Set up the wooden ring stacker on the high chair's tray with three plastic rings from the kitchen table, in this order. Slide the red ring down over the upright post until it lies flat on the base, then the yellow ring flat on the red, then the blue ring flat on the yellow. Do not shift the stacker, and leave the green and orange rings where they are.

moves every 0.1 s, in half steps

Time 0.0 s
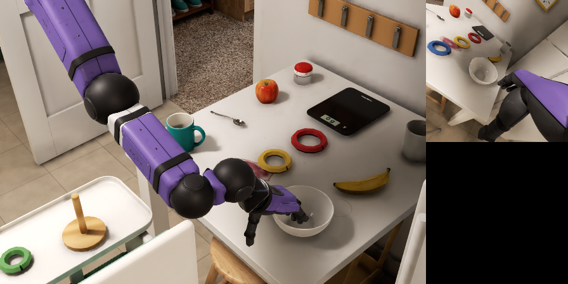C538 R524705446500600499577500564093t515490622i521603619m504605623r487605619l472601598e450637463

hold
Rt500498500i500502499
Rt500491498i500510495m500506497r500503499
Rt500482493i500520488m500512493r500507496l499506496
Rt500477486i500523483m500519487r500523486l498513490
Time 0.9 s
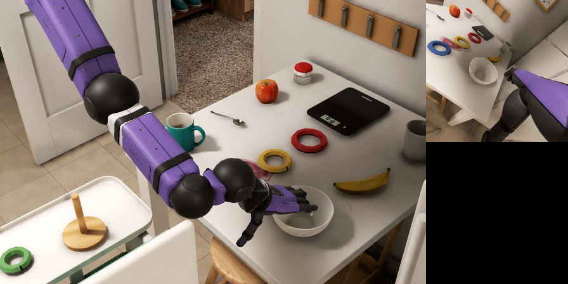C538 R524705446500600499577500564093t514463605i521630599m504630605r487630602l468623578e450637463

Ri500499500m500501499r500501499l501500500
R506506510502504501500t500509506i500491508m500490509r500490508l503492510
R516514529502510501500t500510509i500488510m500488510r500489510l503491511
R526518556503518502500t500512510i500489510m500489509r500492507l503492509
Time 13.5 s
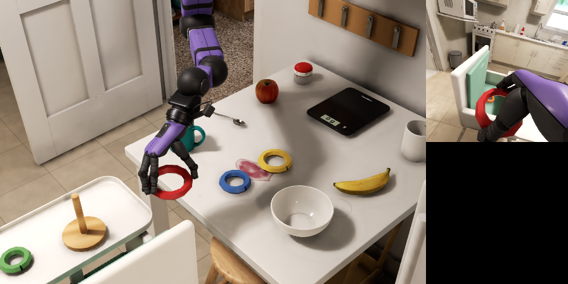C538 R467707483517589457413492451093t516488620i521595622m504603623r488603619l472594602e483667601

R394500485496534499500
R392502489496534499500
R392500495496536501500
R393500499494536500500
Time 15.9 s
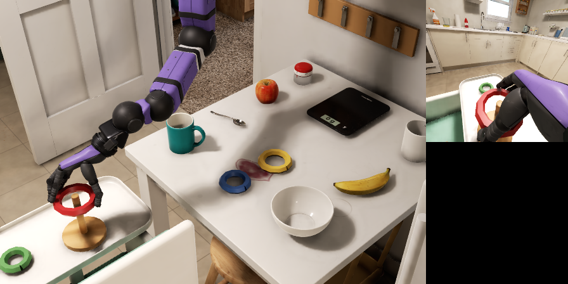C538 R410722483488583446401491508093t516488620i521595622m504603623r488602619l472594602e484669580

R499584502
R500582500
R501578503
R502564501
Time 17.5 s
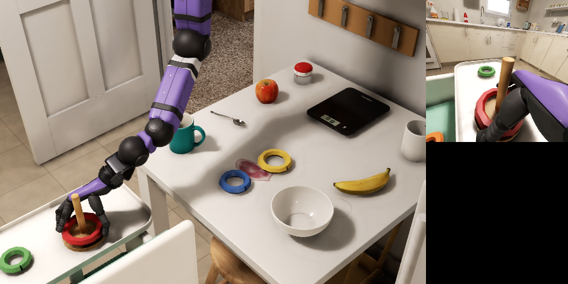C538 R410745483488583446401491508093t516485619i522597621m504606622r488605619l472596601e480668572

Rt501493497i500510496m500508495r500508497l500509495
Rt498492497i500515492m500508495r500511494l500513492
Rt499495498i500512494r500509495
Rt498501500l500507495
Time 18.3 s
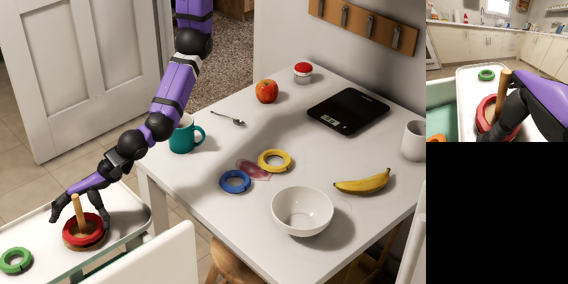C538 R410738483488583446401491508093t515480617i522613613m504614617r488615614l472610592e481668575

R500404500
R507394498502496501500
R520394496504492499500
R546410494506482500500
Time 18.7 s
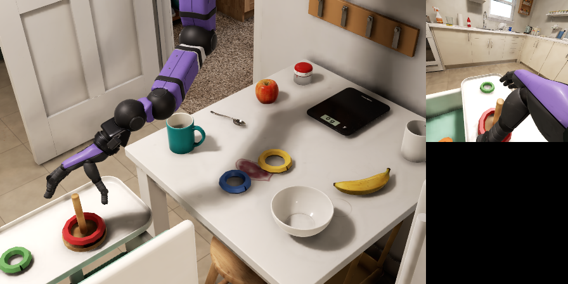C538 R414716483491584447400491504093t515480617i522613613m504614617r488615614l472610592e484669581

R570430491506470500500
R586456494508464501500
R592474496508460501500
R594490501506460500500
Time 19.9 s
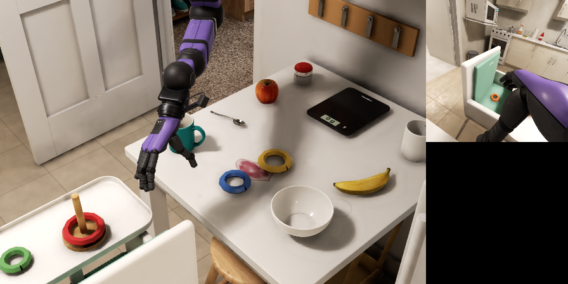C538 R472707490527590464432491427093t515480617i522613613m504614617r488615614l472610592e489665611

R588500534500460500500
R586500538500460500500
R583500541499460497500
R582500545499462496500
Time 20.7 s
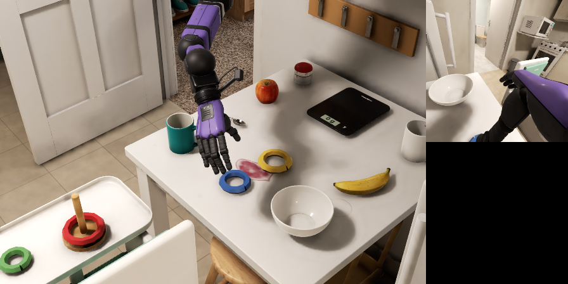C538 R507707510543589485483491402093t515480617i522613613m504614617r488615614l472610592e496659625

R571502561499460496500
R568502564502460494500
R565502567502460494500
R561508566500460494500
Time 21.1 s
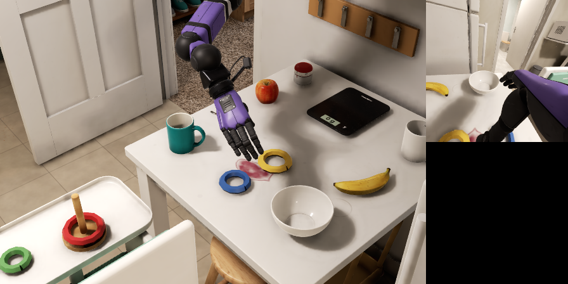C538 R521708524547588498512491401093t515480617i522613613m504614617r488615614l472610592e503657626

R557518571502460494500
R551536571502462492500
R545554569502464492500
R535570555502472494500
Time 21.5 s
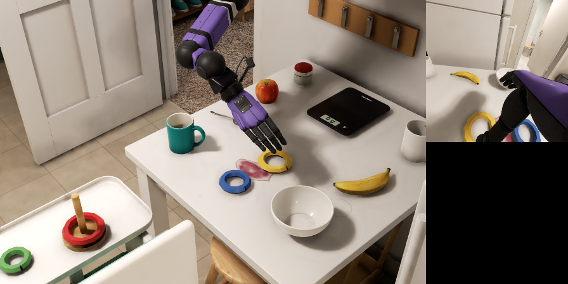C538 R532716540550586512538491408093t515480617i522613613m504614617r488615614l472610592e507657625

R522578536503480497500
R510570520503490497500
R502550507501496498500
R499526502
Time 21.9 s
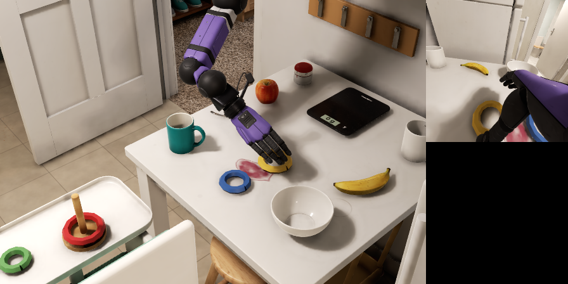C538 R534729544550585516544491411093t515480617i522613613m504614617r488615614l472610592e506659622

hold
hold
R500500500
hold
R502502501t500502500i500498501m500499501r500498501l500499501
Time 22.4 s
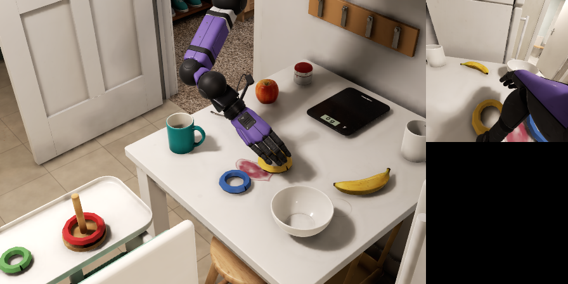C538 R534730544550585516544491411093t515480617i522613613m504614617r488615614l472610592e505659622

R508516502t500506502m500499500
R515534507t500503501i500497502m500498502r500497502l500497502
R516546509t500502501i499500500m499500500r499497502
R516550509t500504501i499498500m500499500
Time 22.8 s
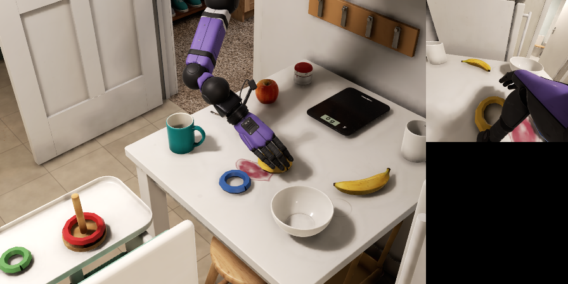C538 R536736545550585517544491411093t515484618i521611615m504613618r488612616l472607594e499659624

R509542505t500499500i500498501m500498501
R501528503t500499500i500499501m500500501
R500514500t500503501i500498501m500499501
Rt500499500i500500501m500499501
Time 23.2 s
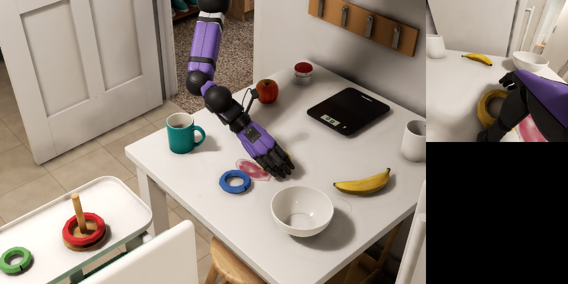C538 R537742546550585516544491411093t515485619i521609615m504612619r487611616l472607594e494660624

Rt500502500i500499500
Rt500506502i500498501m500498501r500496503l500495503
Rt500506503i500493503m500493503r500493503l500494505
Rt500509503i500491505m500488503r500487502l500491506
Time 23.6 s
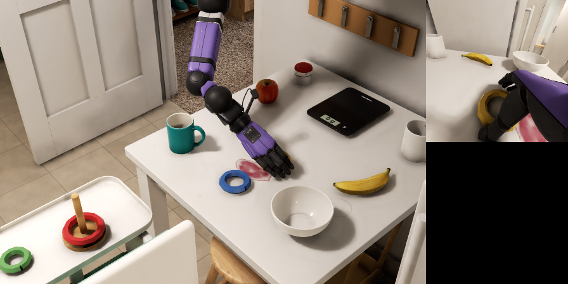C538 R537743546550585516544491411093t515491621i521605618m504607621r487606619l472602598e494660624

Rt500507501i500491504m500489502r500486501l500492505
Rt500506500i500492503m500491501r500489500l500493504
Rt500493498i500493502m500499500r501502500l500497502
Ri500498501l500497501
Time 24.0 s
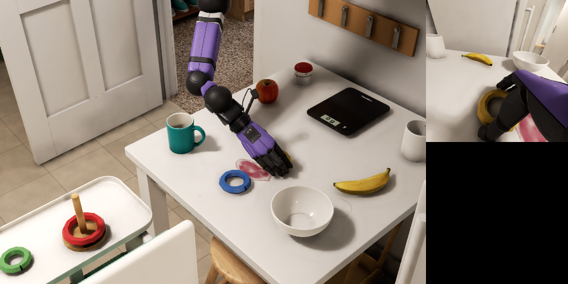C538 R537743546550585516544491411092t516490621i521595622m504600623r487599619l472595602e494660624

Ri500496501
Rt499503501i500499500m500497500r500499500
Rt500510503i500497501m500496501
Rt500506502i500499500m500494500r500495500l500505498
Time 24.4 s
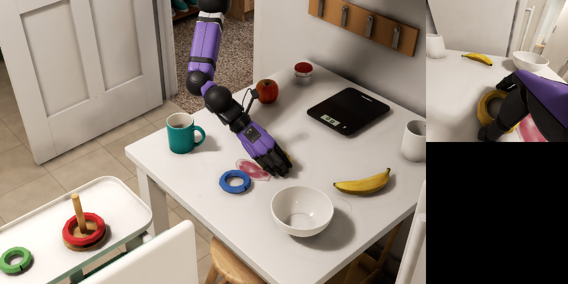C538 R537742546550585516544491411090t515491622i521593622m504598623r488600619l472593602e494660624

Rt500499500i500494501m500499500r500492500l501500500
Rt499501500i500492501m500496500r500488500l501494503
Rt499508501i500490501m500496500r500499500
Rt499513502r500499500
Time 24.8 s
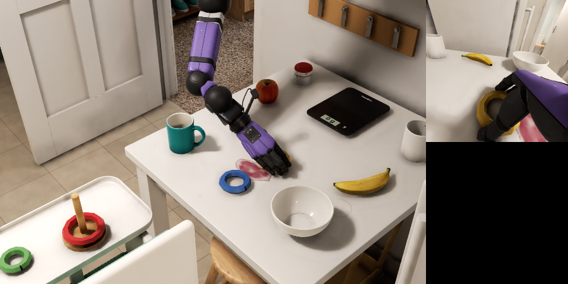C538 R537742546550585516544491411087t516490621i521587623m504596623r487595619l472589604e494660624

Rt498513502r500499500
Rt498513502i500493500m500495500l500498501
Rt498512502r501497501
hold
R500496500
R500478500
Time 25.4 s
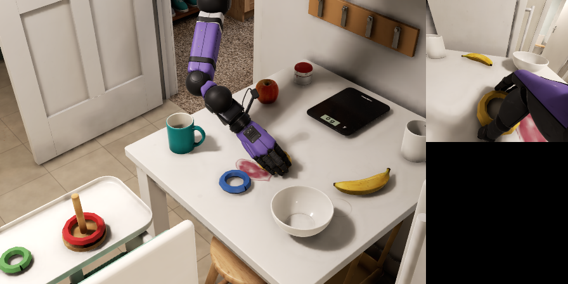C538 R537742545550585516544491411085t516491622i522585623m504597622r487596619l472587605e494660624

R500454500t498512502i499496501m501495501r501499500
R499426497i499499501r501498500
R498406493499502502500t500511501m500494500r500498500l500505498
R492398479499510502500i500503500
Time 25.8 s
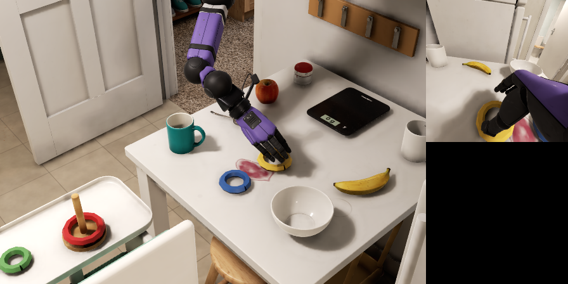C538 R537728545550585516543491410070t514502624i521582624m504591623r488594619l472587605e498657629

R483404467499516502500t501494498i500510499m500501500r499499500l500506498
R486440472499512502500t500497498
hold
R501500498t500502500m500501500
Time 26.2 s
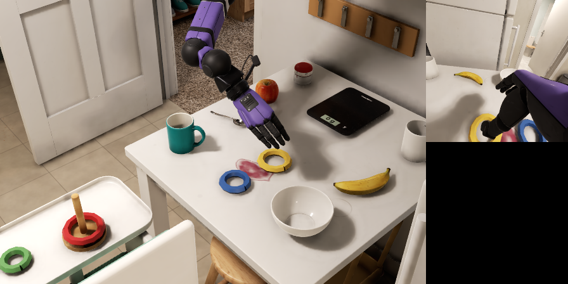C538 R535715540549586512536492407076t515501622i521591622m504592623r487593619l472593603e499656631

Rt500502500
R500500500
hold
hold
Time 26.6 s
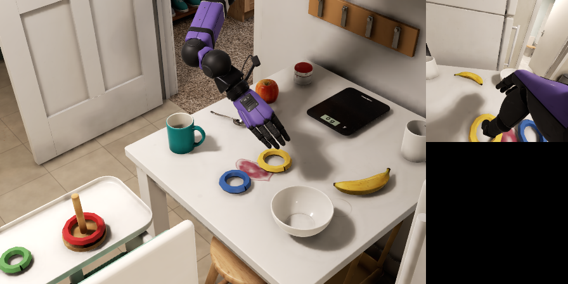C538 R535715540550586512536492407075t515503622i521592622m504592623r487593619l472593603e499656631

R493516508t500494500i500506499m500506500r500506500l500504498
R487534515501500498500t500485499i500513496m500514499r500509501l499510494
R489550515501500496500t500480495i500517493m500521494r500518495l500513492
R491558510t499484495i500515494r500516494
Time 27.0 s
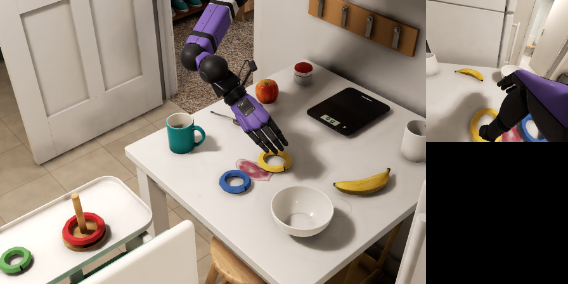C538 R533721542551585512536491407093t515490621i521603619m504605622r487603619l472602598e509656627

R494554506t499491496i500512494r500511495
R499540504t500496498i500507496r500505498l500505496
R499522502500500500500i500504497m500501500
Ri500501498
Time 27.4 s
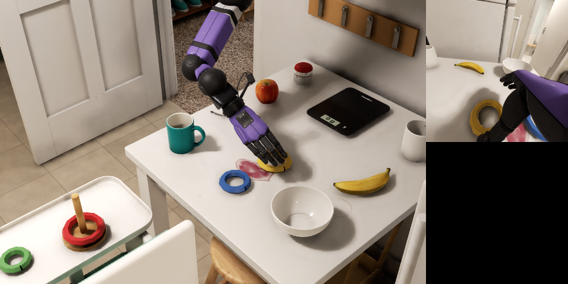C538 R532730544551585512537491407093t514481617i521615614m504614617r487614614l472609593e510657624

hold
Ri500497500
R502502501t500501501i500496502m500499501r500499500l500499501
R509516505i500497502
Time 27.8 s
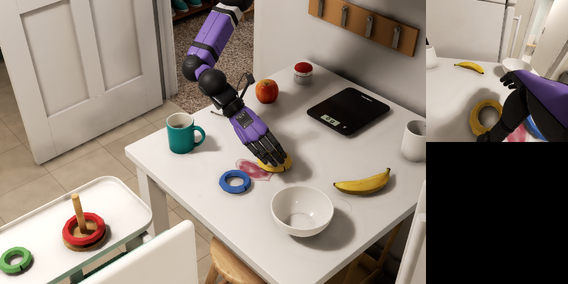C538 R532730543551585512536491407093t515481617i521613613m504614618r487614614l472610592e510657624

R518534510t500503501i500496502m500496502r500497502l500497503
R521546513t501503501i500498501m500498501
R518550510t500500499m500498501r500500501l499500500
R513544506t500502501r500499501l500499501
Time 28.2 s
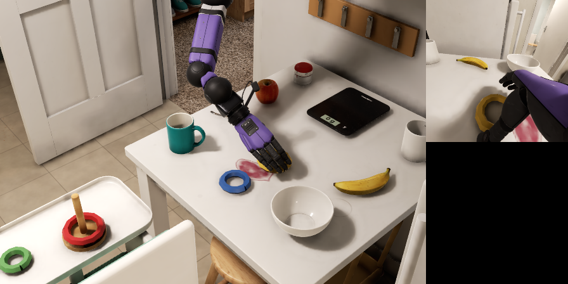C538 R537738545551585512537491407093t515483618i521610615m504612619r487612616l472607594e494658629

R505532504t500503501i500498501m500498501
R502518501t500501501i500499501m500499501
R500506500t500501501i500498501m500498501
Rt500498499i501500500m500501500
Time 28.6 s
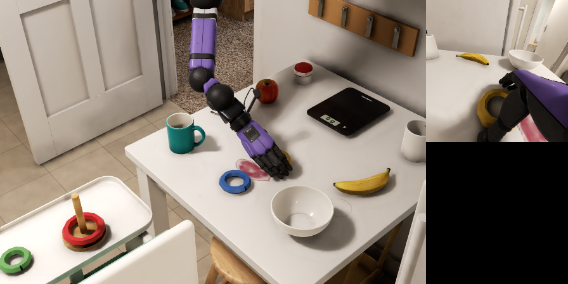C538 R537743546552585512536491407093t515485619i521609616m504610620r487611617l472607595e489658628

Rt500500501i500498501m500498501r500496502l500497502
Rt500509503i500491504m500490502r500487503l500489507
Rt500512503i500489504m500487502r500485502l500488507
Rt500512502i500490504m500489502
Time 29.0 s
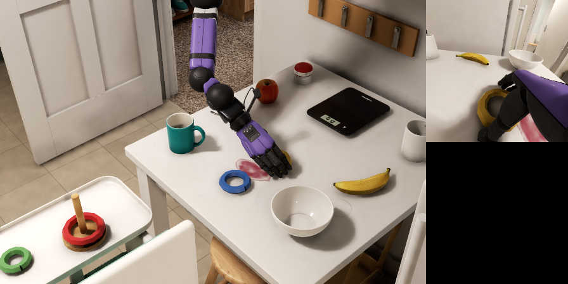C538 R537743546551585512536491407093t515491621i521601619m504602622r487601620l472598600e489658628

Ri500493502m500493501l500497501
R500500500502500501500t500493498m500499500r500501500l500498501
Ri500497501m500499500
Ri500497501l501500500
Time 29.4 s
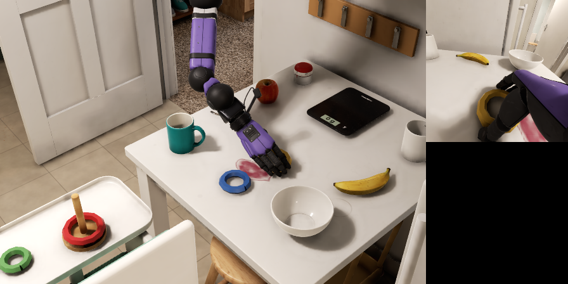C538 R537743546551585512536492407093t515488620i521595621m504599622r487599619l472594602e489658628

Rt500504501i500495501m500498500r500498501l500499500
Rt500511503i500493501m500497501
Rt500514504i500493501m500496501
Ri500488501l500495502
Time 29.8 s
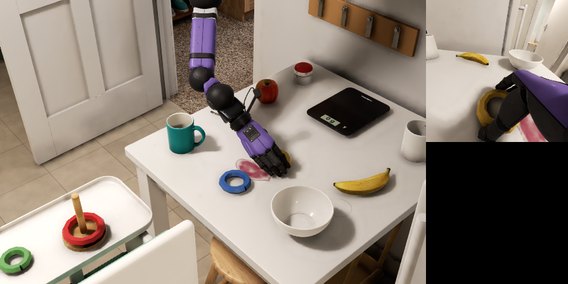C538 R537743546551585512536492407088t515491621i521591622m504599623r488598620l472593602e489658628

Rt500512503i499484501m500492500l500493503
Ri499485500l500493503
Rt499513502i499488500
Rt499515502m500496500
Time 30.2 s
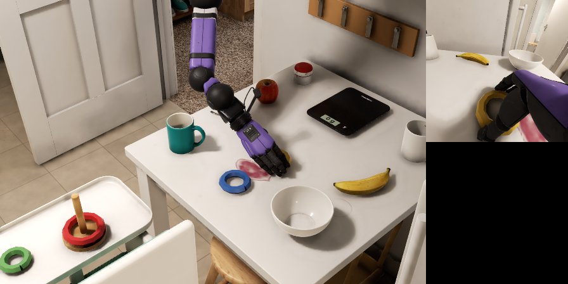C538 R537743546551585512536492407087t516489622i521587623m504596623r488597620l472585606e489658628

hold
hold
R499488502
R500466500t498514502m501496500
R501436498i499493500m501494500l501499500
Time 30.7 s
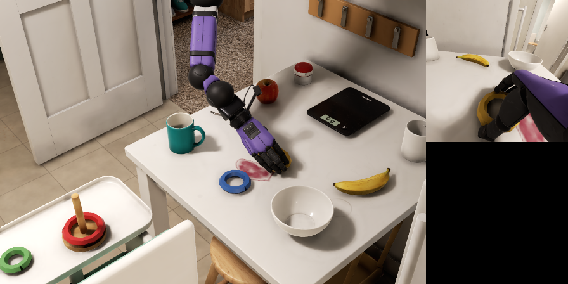C538 R537740546551585513536492407081t516493622i521579623m504597623r487597620l471586605e489658629

R499412496i500497500m501492500
R494402487499506502500i500496500l502499500
R487400475499512504500l501501500
R476410457499520504500t497511501l501502500
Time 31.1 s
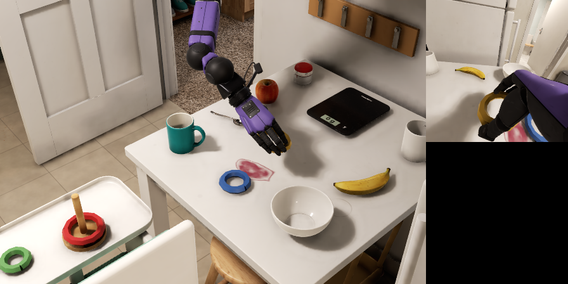C538 R536720543550586510532492406077t516493622i521575623m504596623r487598620l472587605e493653636

R466426436499528504500
R454450427499534504500t498510501i500499500l501498501
R447470422498536506500t500512501i500498500m499497500r500499500l501499500
R442488425498538506500t500509500i500499500
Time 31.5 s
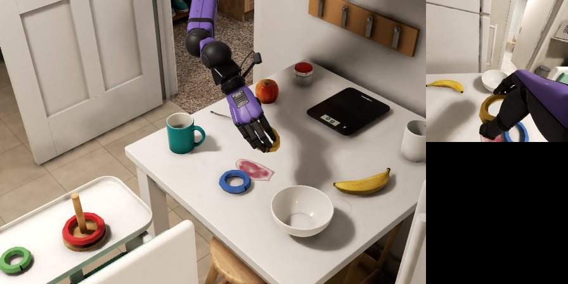C538 R527708528548587498510492401070t515496623i521573623m505590623r487599619l471589604e489654635

R438496425499538504500t500506500i500501500m499499500
R432502432501538504500t499503500i500503500l501500500
R428502431501538504500t498501500i500503500m500501500
R426502436501538504500t498500500i500503500
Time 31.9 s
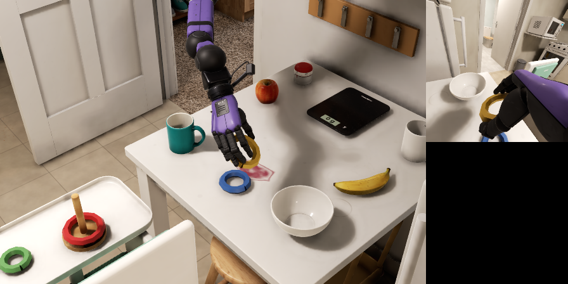C538 R513707513544589485483492402070t517498623i521575623m504590623r487600619l471591604e486657630

R423500438499538504500l501500500
R420502443499538504500t498500500
R417502446501540504500
R415500450501540504500t499502500
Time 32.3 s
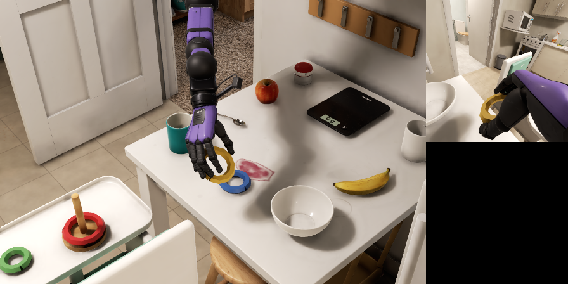C538 R496707500537589474456492410072t516496623i521577623m504590623r487600619l471591604e485661623

R414502454501538503500t499503500i500499500
R411502457499538502500
R408502460499538502500
R408502466499538502500t499501500
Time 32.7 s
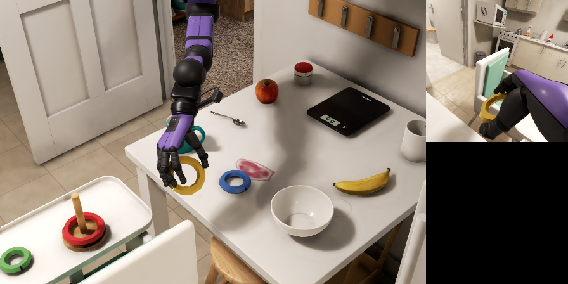C538 R477707491528589465433492426071t516497623i521576623m504590623r487600619l471591604e487664614

R405500468500538500500i500501500
R404500471500538500500t499500500
R403500475498540499500
R405502482497540501500
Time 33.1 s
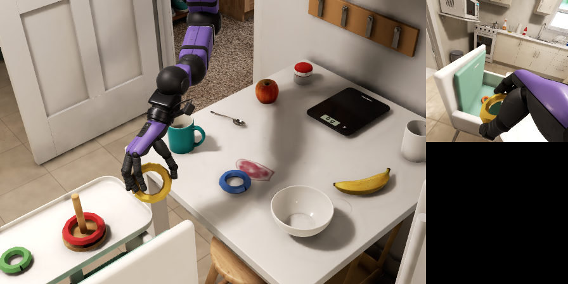C538 R457707484518589458415492448073t516496623i521577623m504590623r487600619l471591604e488667603

R404502486496538501500t499501500
R403502488496538499500t499502500
R401502493496538499500
R403500496494538500500
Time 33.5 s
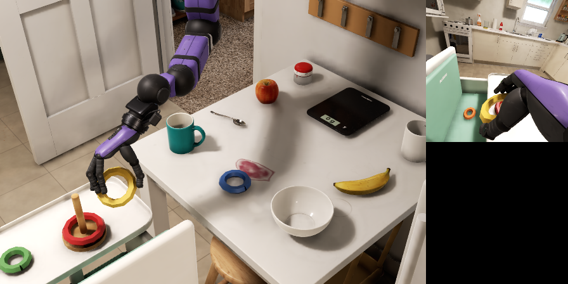C538 R436707482507587451404492473072t516496623i521577623m504590623r487599619l471591604e487668592

R403502502494538500500
R410502505492536499500
R418504507491532501500t499501500
R436506509493526502500
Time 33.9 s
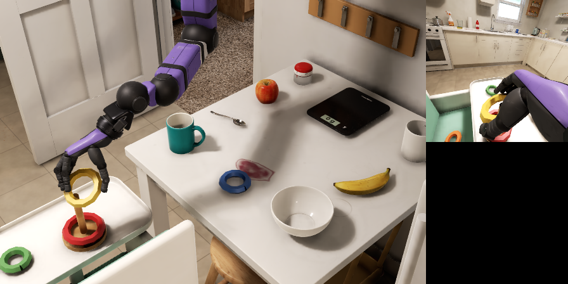C538 R416708483494584446400492499072t516496623i521577623m504590623r487599619l471591604e485669583

R456506505493518502500t499500500
R476506503496510501500
R491504503
Rt500502500
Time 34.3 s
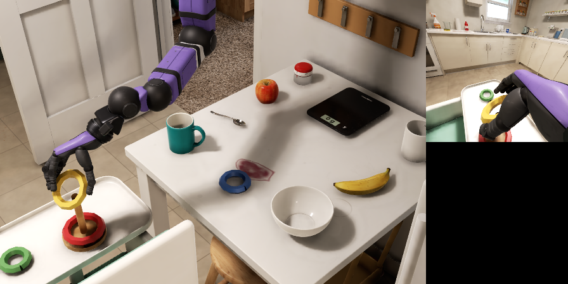C538 R409709483488582444401492508073t515496623i521577623m504590623r487598619l472591604e484669580

Ri500513500m500502500r500497500l500502499
Rt500506499r500495500
hold
Ri500506499
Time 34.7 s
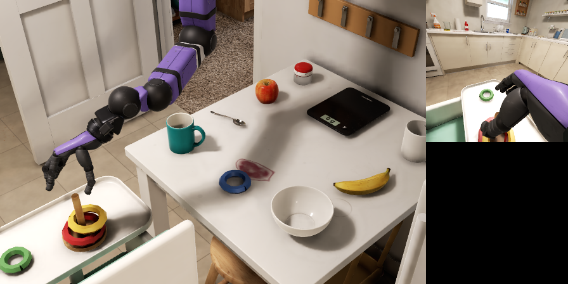C538 R409709483488582444401491508074t515501622i521589623m504592623r487594619l472593603e484669581

hold
hold
hold
hold
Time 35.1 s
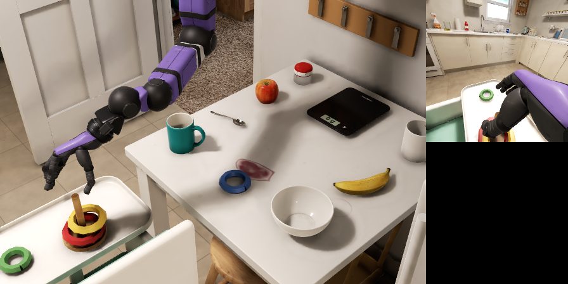C538 R409709483488582444401491508075t515502622i521592622m504592623r487593619l471593603e484669581

hold
hold
hold
hold
